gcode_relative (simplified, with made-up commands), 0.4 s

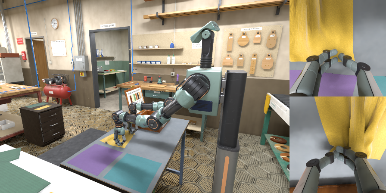R 618 -102 816, 3 7 -100, 100 0 3, 0, tips 0 -5 143, 12 3 145, -12 4 144. L 607 104 818, 3 -7 -100, -100 -1 -3, 1, tips 0 10 146, 12 -9 147, -12 -6 146. Base. Camera -35 1010 1458, 42 -88 -24, -90 -43 0

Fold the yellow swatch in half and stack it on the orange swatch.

T1 G91 G1 X0.1 Y0.1 Z1.0
T1 M100 (thumb) 0.0 1.1 -0.9
T2 G91 G1 X0.2 Y-0.4 Z0.6 A0.0 B0.0 C0.0 S0.0
T2 M100 (thumb) 0.0 -6.2 -0.3
T2 M100 (index) 0.0 5.6 0.2
T2 M100 (middle) 0.0 0.2 -0.7
